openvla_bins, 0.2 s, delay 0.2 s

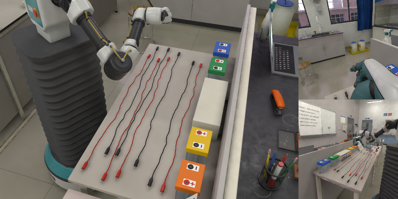R 45 -427 1527, -30 8 95, 82 -49 30, 72, tips 15 -12 123, 15 106 124, 6 44 74, -10 40 67, -21 39 60. Base. Camera 1019, 0 -74 -67

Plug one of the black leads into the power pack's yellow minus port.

128 128 128 128 128 128 190 128 128 128 128 128 128 128 128 128 128 128 128 128 128 128 142 137 143
